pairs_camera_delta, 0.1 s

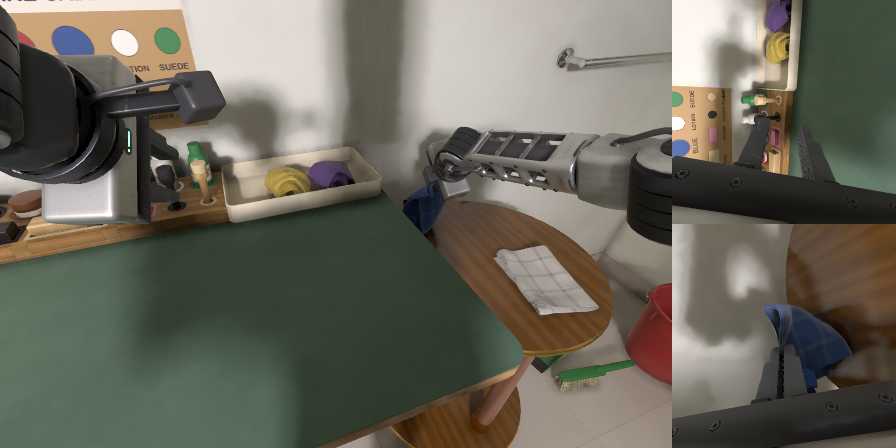R 232 -95 742, 10 13 99, 26 95 -15, 3. L -175 -51 331, -6 5 100, 4 100 -5, 34. Base. Head -10 37. Camera 1135, 0 -80 -60

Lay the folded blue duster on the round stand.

R: position x=+6 y=+16 z=-7 rotation rx=-1.3 ry=-0.5 rz=-1.0 grip=-3 | L: position x=+0 y=+0 z=+0 | base forward=+0 left=+0 turn_left=+0.0 | head pan=+0.0 tilt=-0.1
